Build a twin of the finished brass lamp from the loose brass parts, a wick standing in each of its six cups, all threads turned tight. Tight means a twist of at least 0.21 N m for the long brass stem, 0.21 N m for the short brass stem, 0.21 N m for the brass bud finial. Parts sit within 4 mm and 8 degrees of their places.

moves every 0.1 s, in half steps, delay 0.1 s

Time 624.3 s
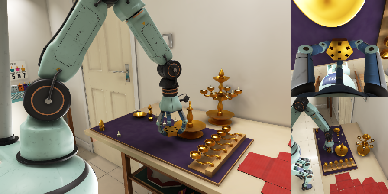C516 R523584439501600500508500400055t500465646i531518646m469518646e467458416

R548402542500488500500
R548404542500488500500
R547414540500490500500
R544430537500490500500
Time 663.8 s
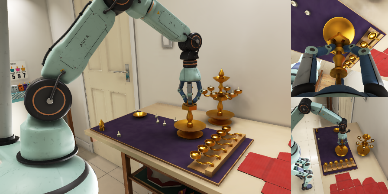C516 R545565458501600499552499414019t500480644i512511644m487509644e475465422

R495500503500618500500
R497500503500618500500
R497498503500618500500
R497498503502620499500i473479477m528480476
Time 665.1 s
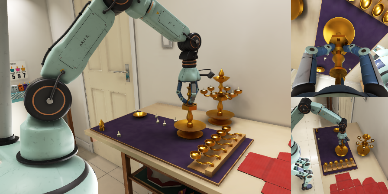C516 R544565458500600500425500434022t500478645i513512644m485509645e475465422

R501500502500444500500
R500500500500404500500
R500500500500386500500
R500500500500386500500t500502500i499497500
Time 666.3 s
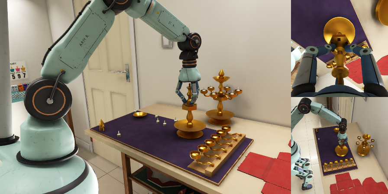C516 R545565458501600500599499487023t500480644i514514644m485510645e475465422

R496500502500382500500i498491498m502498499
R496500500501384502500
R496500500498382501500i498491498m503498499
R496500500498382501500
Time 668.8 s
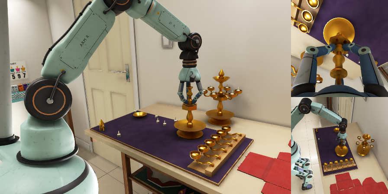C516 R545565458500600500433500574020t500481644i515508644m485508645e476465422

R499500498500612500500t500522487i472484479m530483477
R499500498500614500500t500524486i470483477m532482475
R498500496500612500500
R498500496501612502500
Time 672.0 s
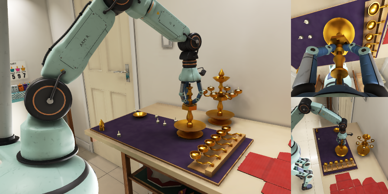C516 R545565458501600499499499400019t500482644i515509644m485508645e475465422

R498500501501550502500
R498500501501548502500i469483475m531482476
R498500501500550500500
R496500502500550500500
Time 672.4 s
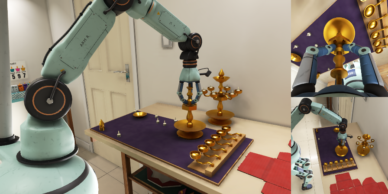C516 R545565458500600499462499408019t500481644i515509644m485508645e476466422

R498500501500548500500
R498500501500550500500
R498500501500550500500
R498500501500546500500t500520489i471485478m528484479
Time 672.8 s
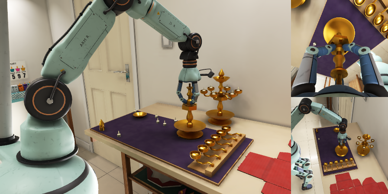C516 R545565458500600499431499428019t500481644i515508644m485508645e476466422

R498500501500528500500t500523487i468484475m531482476
R498500501500510500500
hold
hold
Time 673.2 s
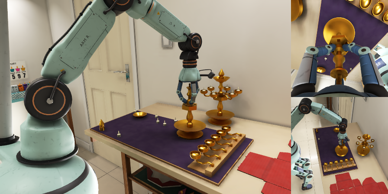C516 R545565458500600499422499438019t500481644i515508644m485508645e476466422

R498500501500498500500t500518491i475487483m524486484
R498500501500494500500t500506498i491495496m509495496
R498500501500490500500t500499500i501500500m499500500
R498500501500480500500t500499500i501501500m499501500
R500500500500444500500
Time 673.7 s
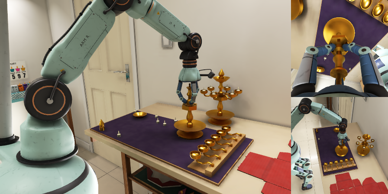C516 R545565458500600499425499433023t500479645i516509645m483508645e476466422

R500500500500408500500
R500500500500390500500t500501499
R500500500500388500500
R501500502500390500500i499497499
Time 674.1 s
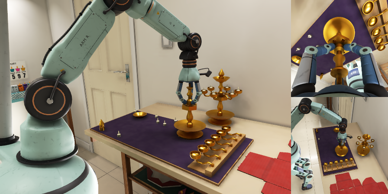C516 R545565458500600499485499401025t500478645i517511645m483509645e476465422

R498500501500392500500
R498500501500388500500i499496499
R500500500500388500500
R500500500501392502500
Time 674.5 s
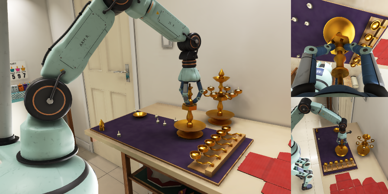C516 R545565458501600499564499423025t500479644i517511645m483509645e475465422

R498500501501388502500i498495499
R498500501500388500500i498495498
R498500501500398500500i498494498
R498500501500436500500t500502500
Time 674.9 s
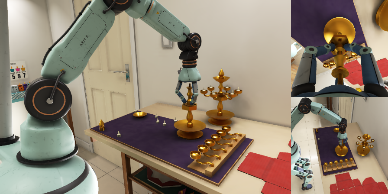C516 R545565458501600500600499495025t500479644i517511645m483509645e475465422

R497500499500476500500i498494498
R497500499i497495498m502499499
Ri496496498m503499499
Rt500500503i502502502m499502501
R500500500500502500500t500496502i502503502m499501501
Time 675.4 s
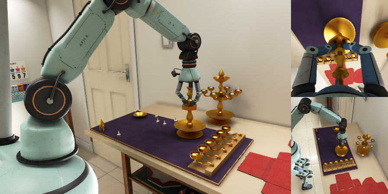C516 R545565458501600500599499514025t500480645i519508645m482510646e475465422

R500500500500504500500t500507497i488495495m513493494
R500500500500510500500t500521489i472486484m528484483
R500500500500516500500t500528484i465481474m535480473
R500498500500528500500t500520489i471486481m529484480
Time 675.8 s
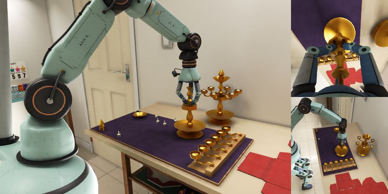C516 R545565458501600500600499507020t500483644i517507645m484509645e475465422

R500498500500542500500t500516492i475490485m525486484
R500498500500546500500m524485484
R500498500500548500500i474491485
R500500500500548500500
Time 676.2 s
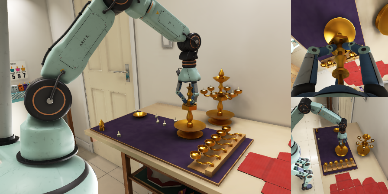C516 R545565458501600500597499474020t500483645i518506645m484510645e475465422

R499500498500546500500
R499498498500546500500
R499498498500548500500t500517490i471491483m525484482
R499500498500548500500t500520488i468489479m528482479
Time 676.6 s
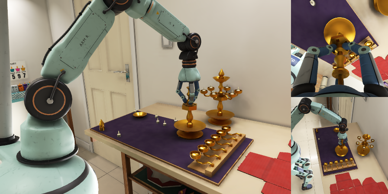C516 R545565458501600500581499441020t500483645i518506645m484509645e475465422

R499500498500546500500t500523486i465488476m531481476
R499498498500548500500t500524485i464487474m533480474
R499498498500546500500
R499498498500546500500t500523486m532480474
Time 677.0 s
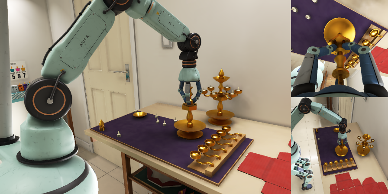C516 R545565458501600500555499417019t500484644i518506645m485509645e475465422

R499498498500546500500
R498498496500548500500
R498498496500546500500
R498498496500548500500i463488474
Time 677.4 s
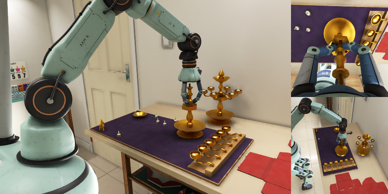C516 R545565459501600500522499403019t500483644i518506645m485509645e475465422

R498498496500548500500
R498498496500546500500
R498498496500546500500
R498498496500548500500
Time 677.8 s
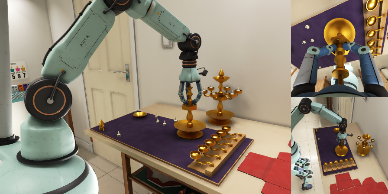C516 R545565459501600500486500401019t500483644i517507645m484509645e475465422

R497498497501548502500
R497498497501546502500i463489474
R497498497498546501500
R497498497498546501500
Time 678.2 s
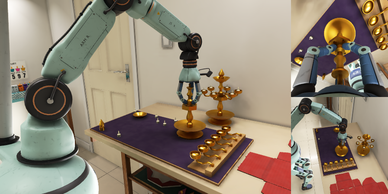C516 R545565458500600500452500412019t500483644i517507645m484508645e476466422

R497498497500548500500
R497498497500548500500
R497498497500544500500
R495498498500526500500
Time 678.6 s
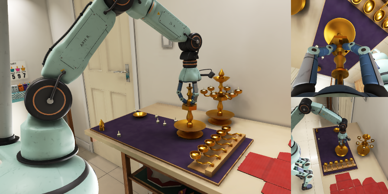C516 R545565458500600500425500434019t500483644i516507645m484508645e476466422

hold
hold
R497500499500500500500i464489474m534482473
hold
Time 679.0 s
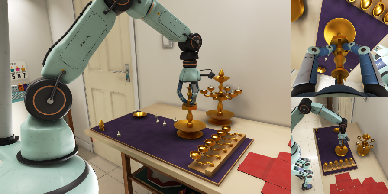C516 R545565458500600500422500437019t500483644i516507645m483508645e476466422

R497498499
hold
R500500500500500500500
hold
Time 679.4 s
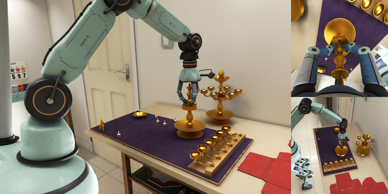C516 R545565458501600500422500438019t500484644i515510645m482506645e476466422

Ri466485474m536486473
hold
R500500500500500500500t500522487i469482475m538489473
hold
Ri469481474m539490473
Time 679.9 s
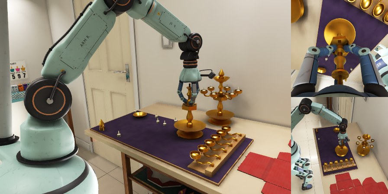C516 R546565458500600500421500438019t500484644i513512645m481505645e476466422

hold
Rt500521487i469480474m539491473
R497500499500498500500t500512494i481488488m524493488
R495498498500496500500t500501499i497499499m502499499
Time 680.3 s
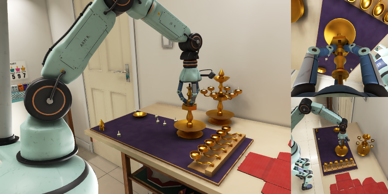C516 R545565458500600500422500438020t500484644i514511645m482505645e476466422

R493498499500492500500t500498500i501502500m498500500
R496498500500488500500t500498500i502503500m498501500
R496498500498466501500
R498500501498428501500
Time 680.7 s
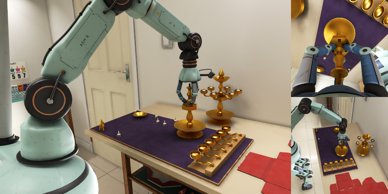C516 R545565458500600499431500428026t500479645i516513645m479506645e476465422

R500500500500400500500t500502499m499501500
R500500500500390500500
R500498500500390500500t500502499
R500500500500390500500t500502499
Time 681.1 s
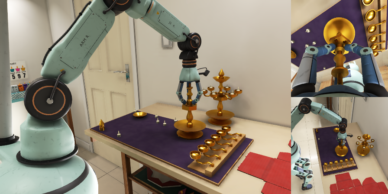C516 R545565458501600499504499400027t500480645i517514645m478506645e475465422

R499500498500390500500t500502499
R499500498500390500500
R500500500500390500500
R500500500500390500500t500501499
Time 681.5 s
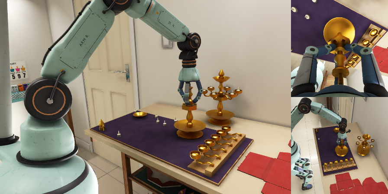C516 R545565458501600500577499436027t500481644i517514645m478507645e475465422

R500500500498390501500
R500500500498390501500
R500500500500410500500
R500500500500454500500
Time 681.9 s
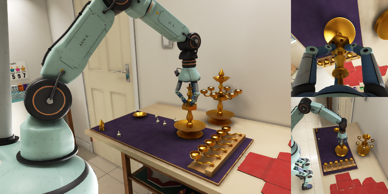C516 R545565458501600500600499509027t500481644i517514645m478507645e475465422

hold
R500500500
R500500500500500500500
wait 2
R500500500501502502500t500499503i500496501m505503501
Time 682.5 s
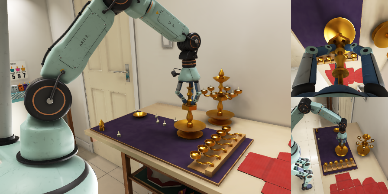C516 R545565458501600500599499514026t500481643i517514645m478507645e475465422

R500500500501504502500t500498503
R500500500500508500500t500500502m505502501
R500500500500516500500t500503501i502500501m500502500
R500500500500530500500t500504500
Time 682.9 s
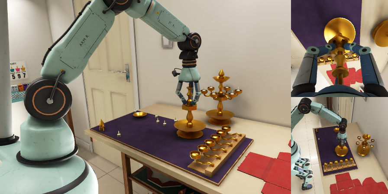C516 R545565458501600500600499506025t500481646i518511646m481510647e475465422

R500500500500540500500t500505500i501500500
R500500500500544500500t500506497i492495496m509495496
R500500500500548500500t500516491i477487487m523487487
R502500499500548500500t500526484i466481476m533481476
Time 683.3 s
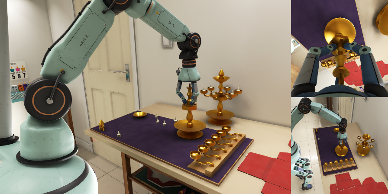C516 R544565458501600500596499473021t500484646i518509646m484509646e475465422

R502500499500546500500t500527482i464481472m534480473
R500498500500546500500t500522487i470485480m527484481
R500498500499546498500t500519489i474488484m523486485
R502498499499548498500
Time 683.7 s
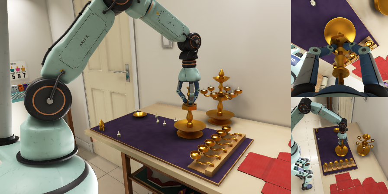C516 R544565458501600499581499441020t500484646i518508646m485509645e475465422

R502498499500546500500m523485485
R500498500500546500500t500522487i470486480m526484481
R500498500500548500500t500525485i468484477m529482478
R501498497500546500500t500527482i465482473m532480474
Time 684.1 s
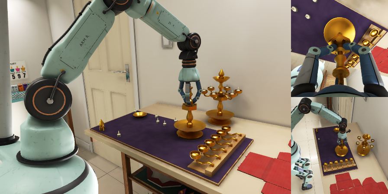C516 R544565458501600499555499417020t500484646i518508646m485509645e475465422

R501498497500546500500t500522487i470486480m527483481
R499498498500546500500m526484482
R499498498500546500500t500525485i467485477m529482478
R499498498500548500500t500527482i465483473m531480474
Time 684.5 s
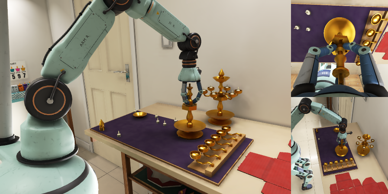C516 R545565458500600499523499403020t500484646i518508646m485509645e475465422

R499498498500548500500
R499498498500546500500t500527483
R499498498500546500500
R498498496500546500500
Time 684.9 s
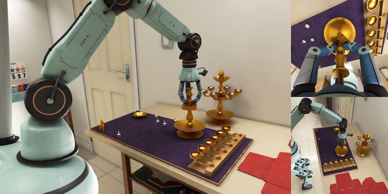C516 R545565459500600499487499401019t500484645i518508646m485508645e476466422

R498498496500546500500
R498498496500548500500
R498498496500546500500
R498498496500546500500
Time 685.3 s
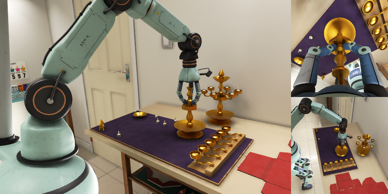C516 R545565459500600500453500412019t500484646i518508645m485508645e476465422

R498498496500548500500
R498498496500546500500
R497498497498544501500
R497498497498528501500
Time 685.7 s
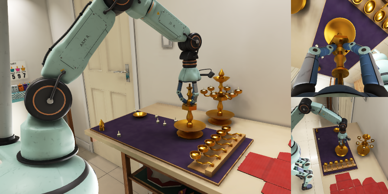C516 R545565459500600500426500433019t500483646i517508645m485508645e476466422

hold
hold
R499500498500500500500
hold
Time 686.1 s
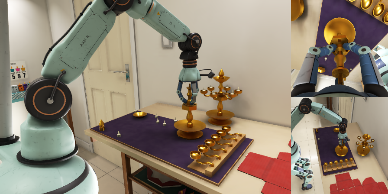C516 R545565459500600499422500437019t500484645i517508645m484508645e476466422

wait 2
R500500500500500500500
hold
Rt501527483i465483474m531479474
hold
Rt501525484i467483475m530480475
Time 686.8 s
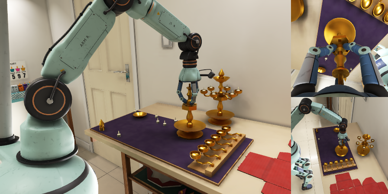C516 R545565459500600499422500437019t500484645i517509645m484508645e476466422

R499498498500498500500t500513494i482491491m516490491
R497498497500496500500t500499500i500499500m501500500
R497498497500492500500t500498500i502501500m499502500
R497498499500486500500t500497500i503502500m497503500
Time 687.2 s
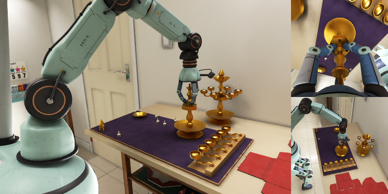C516 R545565458500600500424500435023t500481646i518509646m483508646e476465422

R499500498500460500500t500498499i503502499
R499500498500420500500i502502500
R500500500500396500500i500501500
R500500500500392500500
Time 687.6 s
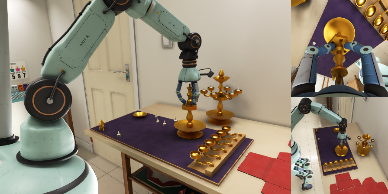C516 R545565458501600500458500409029t500478646i521511646m481510646e475465422

R500500500500392500500
R500498500500390500500t500499500m499500500
R500498500500390500500t500498501i501501501m498501501
R500500500500390500500t500497501m498502501
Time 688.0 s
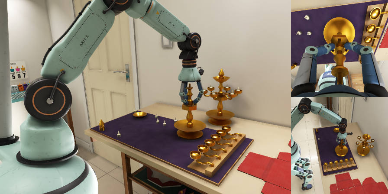C516 R545565458501600500539499408029t500478646i520511646m480510646e475465422

R500500500500390500500
R500500500500390500500
R500500500500390500500
R500500500500390500500
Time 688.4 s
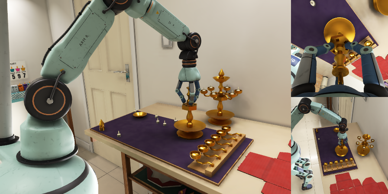C516 R545565458501600500595499468033t500475646i521512647m479512647e475465422

R500500500500420500500
R500500500500464500500
hold
hold
